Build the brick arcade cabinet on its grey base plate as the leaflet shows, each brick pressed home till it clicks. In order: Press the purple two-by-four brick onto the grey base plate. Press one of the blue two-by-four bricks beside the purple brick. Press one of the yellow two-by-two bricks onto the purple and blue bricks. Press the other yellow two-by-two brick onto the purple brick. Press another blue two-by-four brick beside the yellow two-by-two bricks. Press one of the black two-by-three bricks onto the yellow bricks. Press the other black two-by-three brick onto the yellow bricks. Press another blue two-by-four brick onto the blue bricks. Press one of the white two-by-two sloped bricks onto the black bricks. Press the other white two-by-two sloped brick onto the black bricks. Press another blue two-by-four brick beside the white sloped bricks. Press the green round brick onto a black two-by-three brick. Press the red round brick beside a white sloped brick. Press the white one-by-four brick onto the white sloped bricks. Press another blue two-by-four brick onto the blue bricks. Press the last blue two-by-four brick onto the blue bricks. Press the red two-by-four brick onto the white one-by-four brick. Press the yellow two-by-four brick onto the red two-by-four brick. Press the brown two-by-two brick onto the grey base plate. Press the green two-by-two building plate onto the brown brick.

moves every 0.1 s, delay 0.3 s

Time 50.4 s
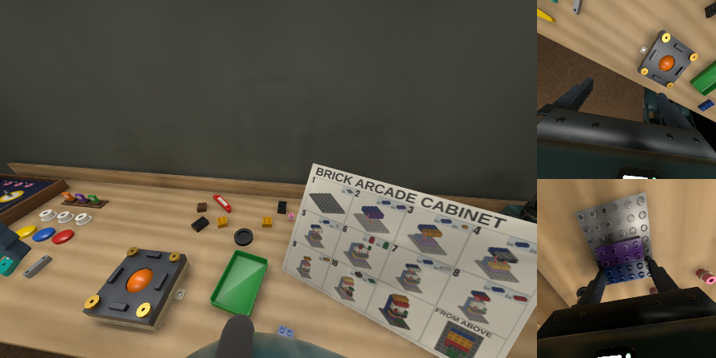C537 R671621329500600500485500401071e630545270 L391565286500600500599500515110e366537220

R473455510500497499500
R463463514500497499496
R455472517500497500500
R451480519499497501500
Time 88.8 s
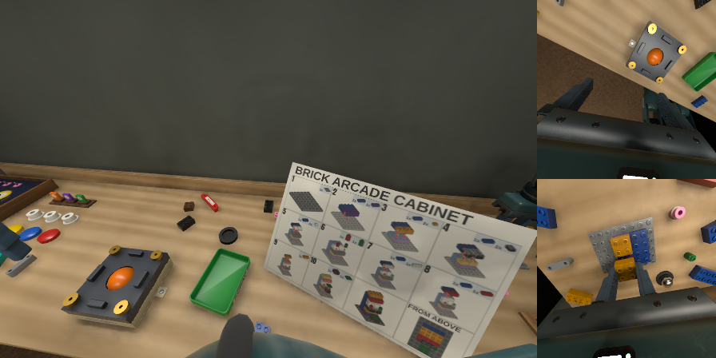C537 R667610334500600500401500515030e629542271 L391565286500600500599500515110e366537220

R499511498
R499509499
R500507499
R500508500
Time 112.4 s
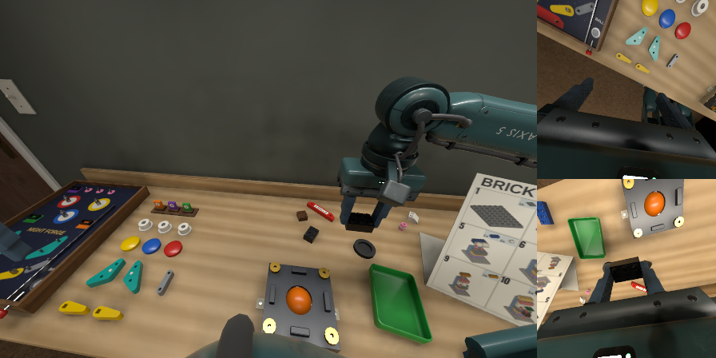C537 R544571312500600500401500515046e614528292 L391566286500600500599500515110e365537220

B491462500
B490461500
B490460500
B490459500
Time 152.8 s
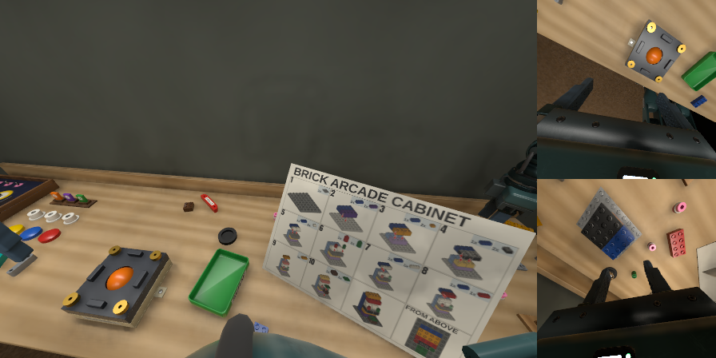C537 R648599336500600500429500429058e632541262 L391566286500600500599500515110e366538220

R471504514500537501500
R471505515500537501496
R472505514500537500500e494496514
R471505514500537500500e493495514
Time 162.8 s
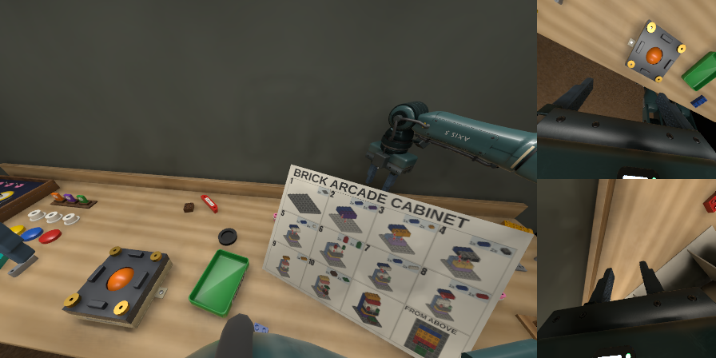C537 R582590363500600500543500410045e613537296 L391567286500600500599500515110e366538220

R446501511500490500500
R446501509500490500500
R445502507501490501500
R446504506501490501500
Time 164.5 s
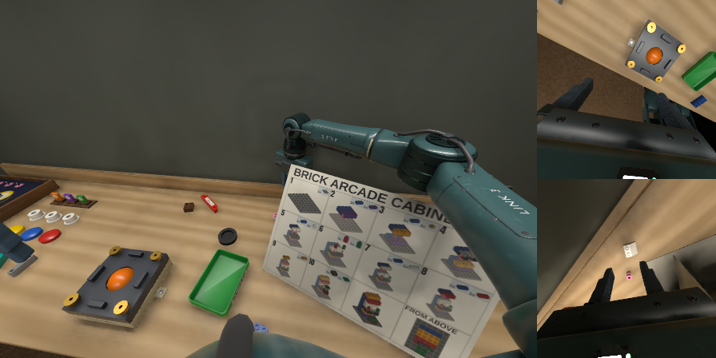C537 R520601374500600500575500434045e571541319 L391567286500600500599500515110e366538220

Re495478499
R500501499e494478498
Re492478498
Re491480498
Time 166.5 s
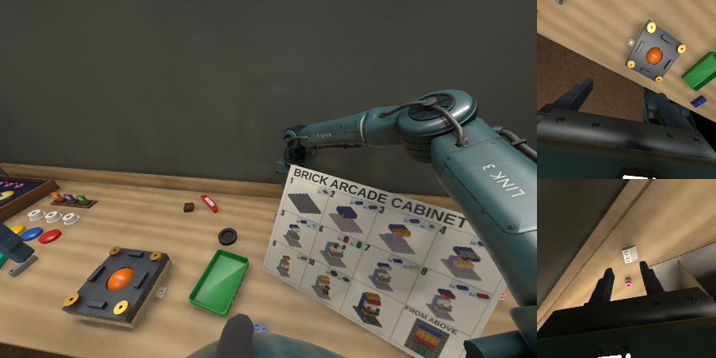C537 R521610374500600500576500435045e563525318 L391567286500600500599500515110e366538220

hold
hold
hold
R500501500500499500468
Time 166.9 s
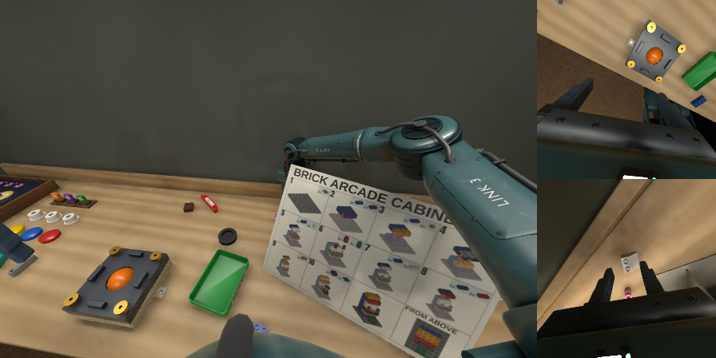C537 R521618374500600500576500435045e564534320 L391567286500600500599500515110e366538220

R501502499
R501504499
R501505500
R500505500
R500504500
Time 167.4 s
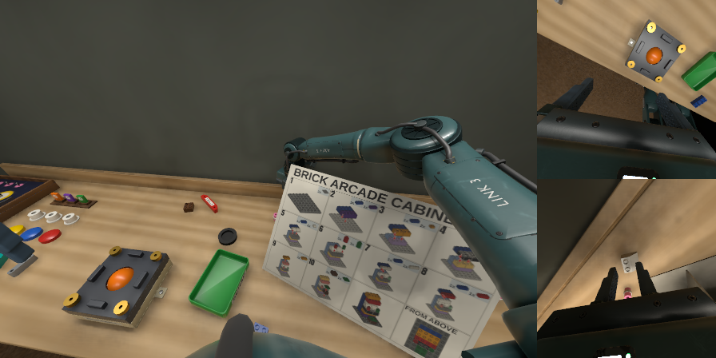C537 R522618374500600500577500436027e564534320 L391567286500600500599500515110e366538220

R500504500
R500505500
R500505500
R500504500
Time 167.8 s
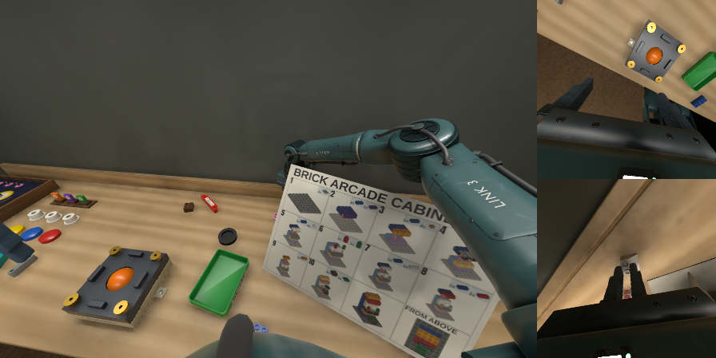C537 R522620374500600500577500436013e564536320 L391567286500600500599500515110e366538220

hold
R500502500500500500487
hold
R500502500
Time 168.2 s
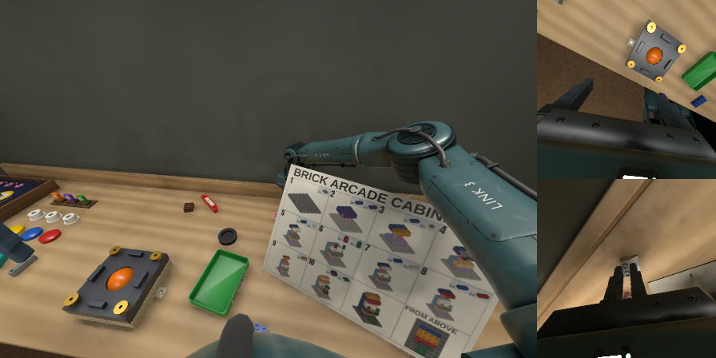C537 R522622374500600500577500436013e564537320 L391567286500600500599500515110e366538220

hold
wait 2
R500486500
R501469501
R501453502
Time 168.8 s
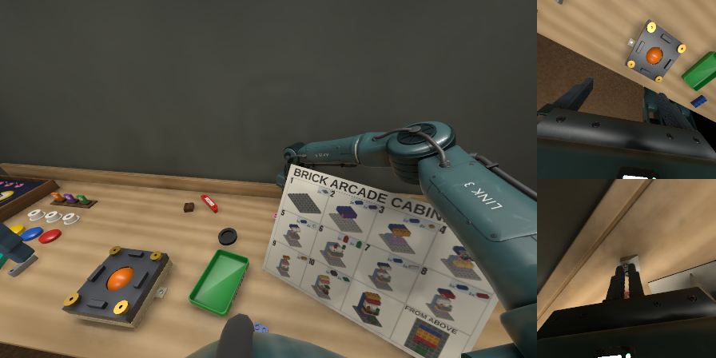C537 R522622374500600500577500436008e564537320 L391567286500600500599500515110e366538220

R501449501500499500500
R501447501
R502447500500498500500
R510450497500495500500e510473491
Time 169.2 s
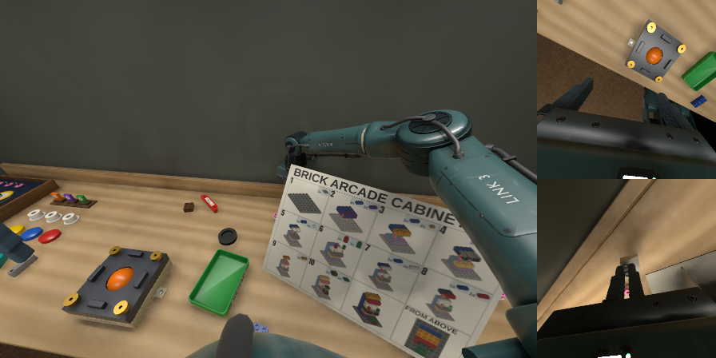C537 R522611374500600500577500436008e566531319 L391567286500600500599500515110e366538220

R519454492500493500500
R531466486499492500500
R540477481499492500500
R546489478500492500500
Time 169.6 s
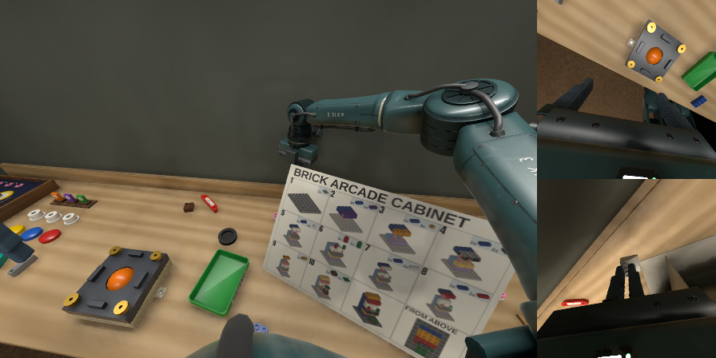C537 R523589374500600501579500439008e569519316 L391567286500600500599500515110e366538220

R547497477500492500500
R547501476499491499500e542498476
R547502476499491499500
R547502476500492500500
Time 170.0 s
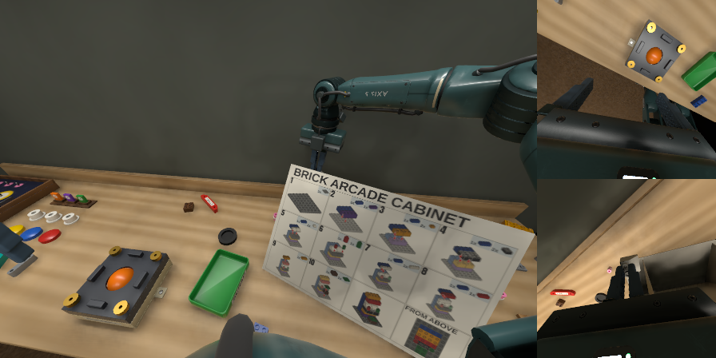C537 R539578367499600501586501449008e586513309 L391567286500600500599500515110e366538220

R547503477500492500500e541518471
R547502477499492500500
R547502477499492499500
R547501477500492499500
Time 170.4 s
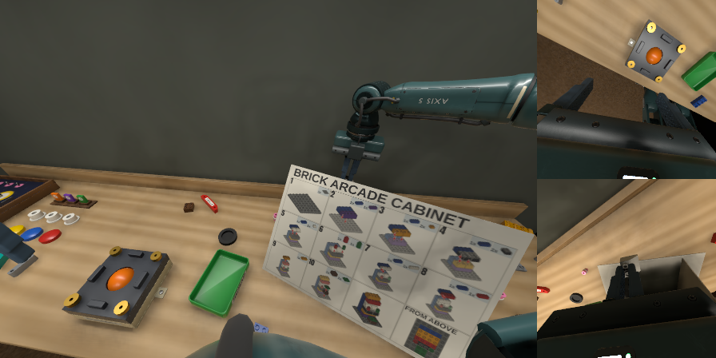C537 R559579357500600501592501460008e605514297 L391567286500600500599500515110e366538220

R547502476500492500500
R547502476499492500500
R545502478499492499500
R538502482500493499500
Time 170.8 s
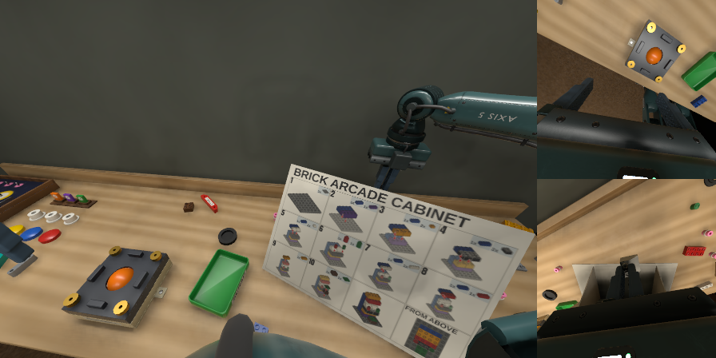C537 R579579347500600500596500471008e620522284 L391567286500600500599500515110e366538220

R529501485500495500500
R517501491
hold
R500500501500500499500
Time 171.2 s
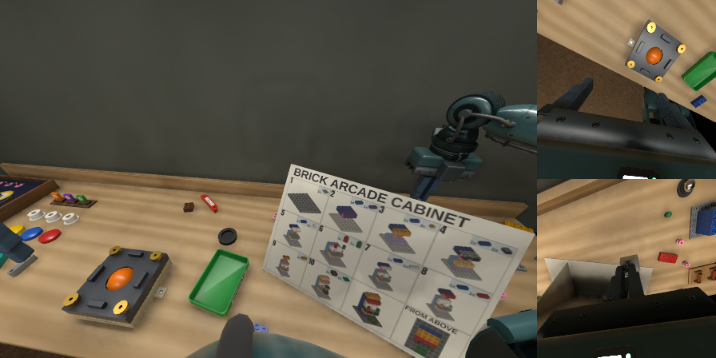C537 R598580338500600500598500482008e629532270 L391567286500600500599500515110e366538220

hold
R500500500
B499498500
B498494500
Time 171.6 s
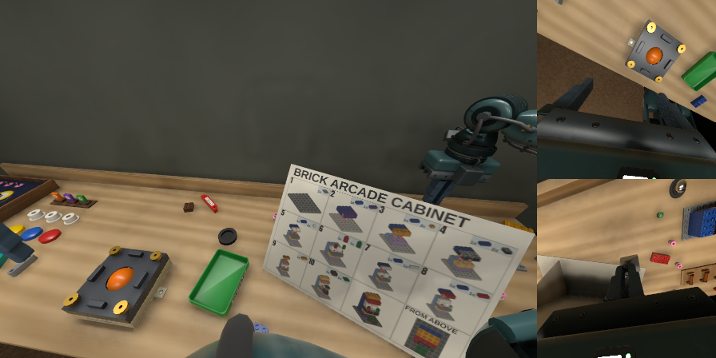C537 R602580336500600500599500485008e630534267 L391567286500600500599500515110e366538220

B497488500
B496483500
B494478500
B493474500
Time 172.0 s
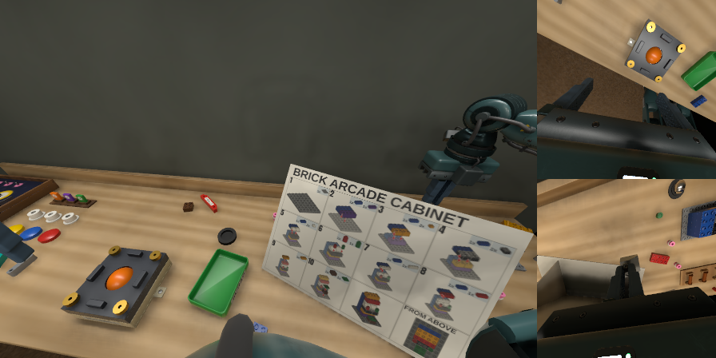C537 R602580336500600500599500485008e631534267 L391567286500600500599500515110e367538220

B492470500
B492468500
B491465500
B490464500
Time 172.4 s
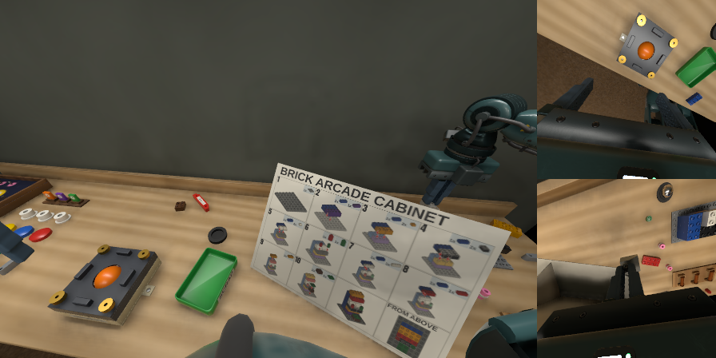C537 R602580336500600500599500485008e630534267 L391567286500600500599500515110e367538220

B489462500
B490462500
B490462500
B490463500
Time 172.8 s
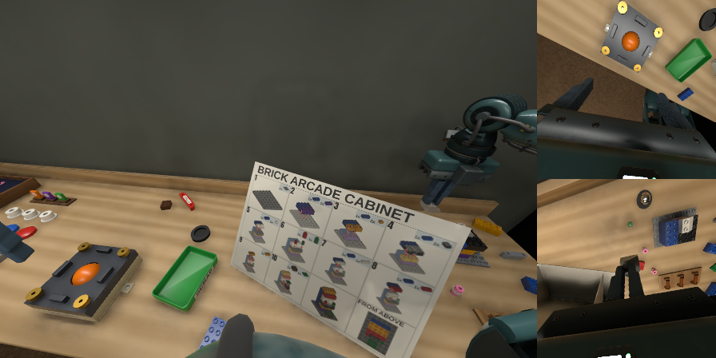C537 R602580336500600500599500485008e630534267 L391567286500600500599500515110e366538220

B490464500
B491467500
B492470499
B493473499
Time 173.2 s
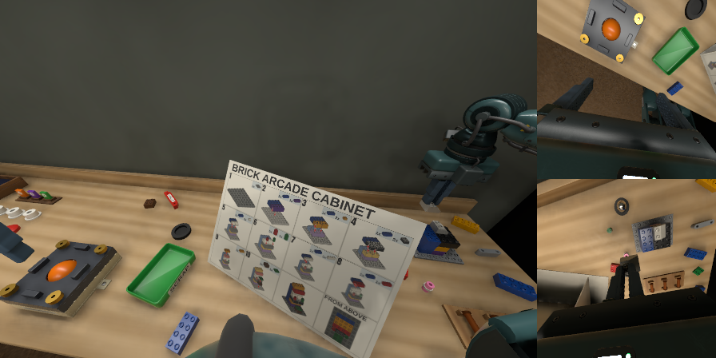C537 R602580336500600500599500485008e630534267 L391567286500600500599500515110e366538220

B494477500
B495481501
B497486500
B498491500
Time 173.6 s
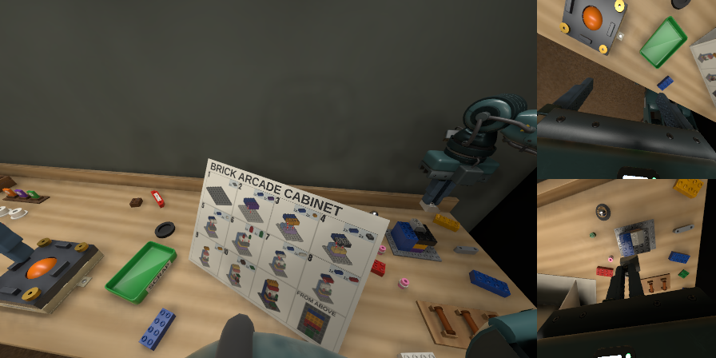C537 R602580336500600500599500485008e630534267 L391567286500600500599500515110e366538220

hold
hold
hold
hold
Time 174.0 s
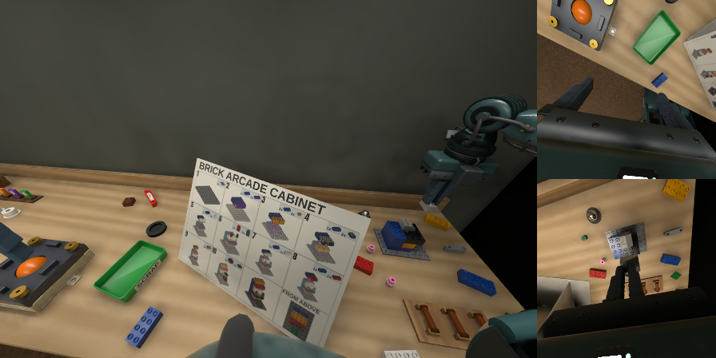C537 R602580336500600500599500485008e630534267 L391567286500600500599500515110e366538220

hold
R500511498
R499523495
R499533493
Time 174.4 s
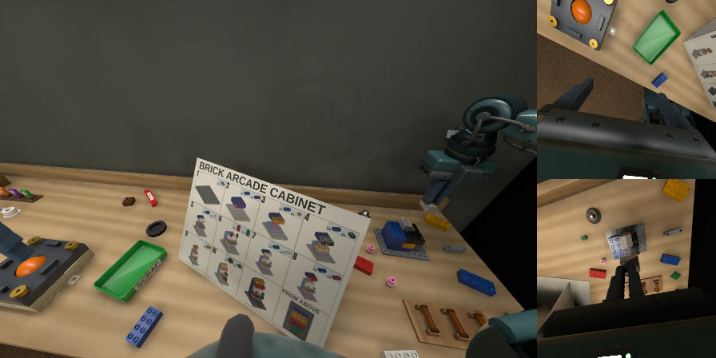C537 R602580336500600500599500485008e630534267 L391567286500600500599500515110e366538220

R499534493
R500530494
R499524495
R499514497
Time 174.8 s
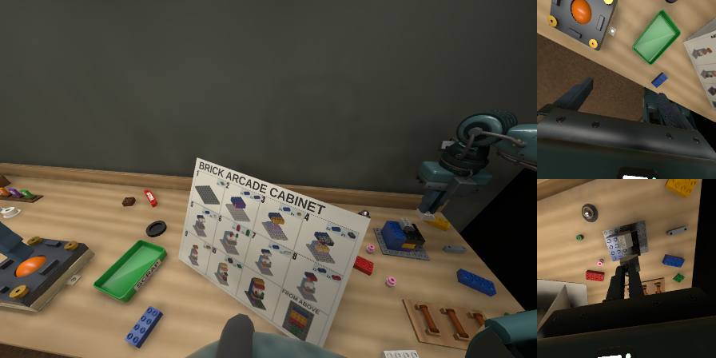C537 R602589334500600500599500484008e631537265 L391567286500600500599500515110e366538220

hold
hold
hold
R499505502
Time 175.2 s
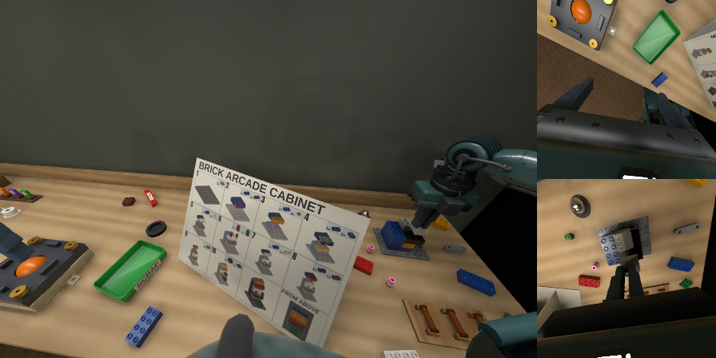C537 R601599332500600500599500485008e632539263 L391567286500600500599500515110e366538220

R498510505
R499512505
R500511503
R500509501
R500507501
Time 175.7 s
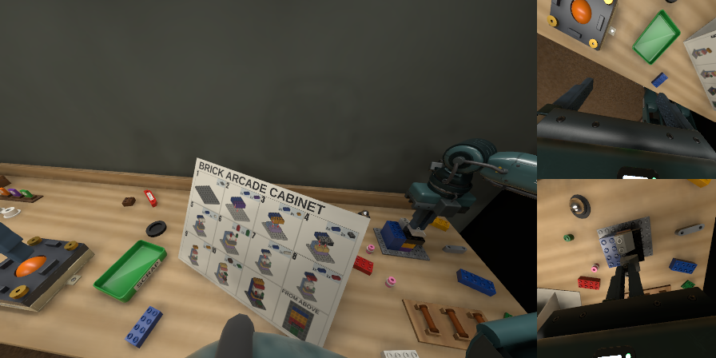C537 R601601333500600500599500485008e631539265 L391567286500600500599500515110e366538220

R500507500
R500509500
R500510500
R500511500
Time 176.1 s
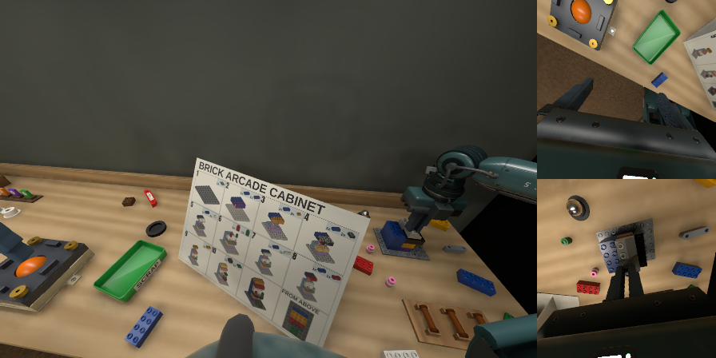C537 R601605334501600500599499484008e631538266 L391567286500600500599500515110e366538220

R500510500500500501500
hold
R500505499
R500502499
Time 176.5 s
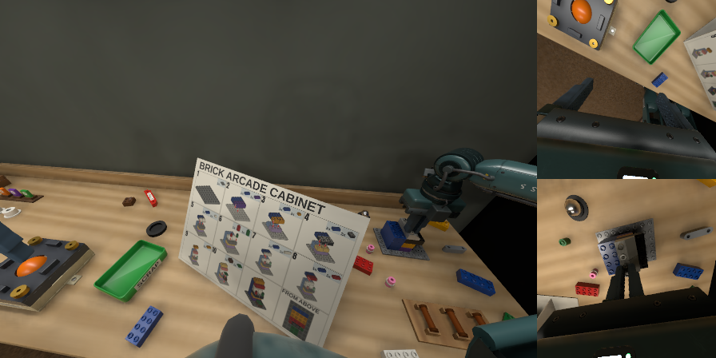C537 R601606334501600500599499484008e631538267 L391567286500600500599500515110e367538221

R500501499
hold
hold
R500501500500500501510
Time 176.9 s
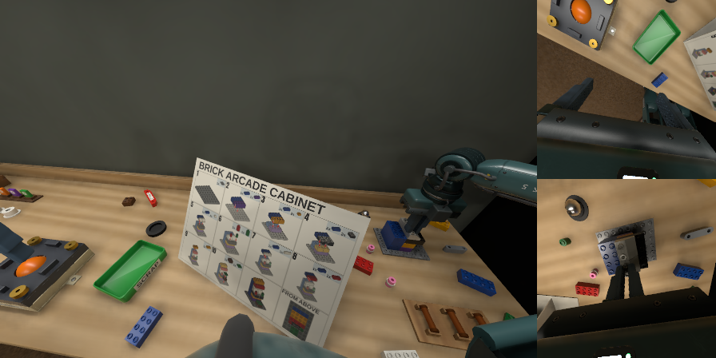C537 R601606334501600500599499484008e631539266 L391567286500600500599500515110e366538220

R500501500500500501508
hold
hold
hold
hold
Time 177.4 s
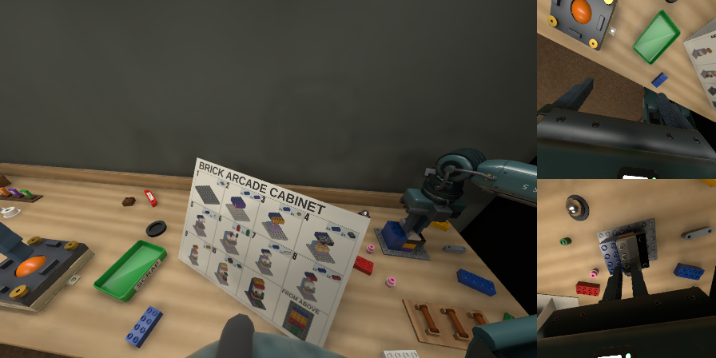C537 R601606334500600500599500485016e631539266 L391567286500600500599500515110e366538220

R503488498500501500505
R508478494500504500526
R520481485500508500500
R533494476500513500533
R539503472500515500500
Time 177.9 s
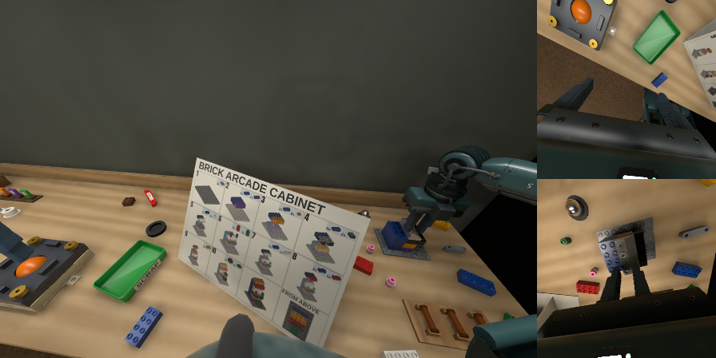C537 R602603333500600500599500483025e631539265 L391567286500600500599500515110e366538220

R540508471500515500530
R538512472499515499500
R537515473499515499500
R532522477500514500500
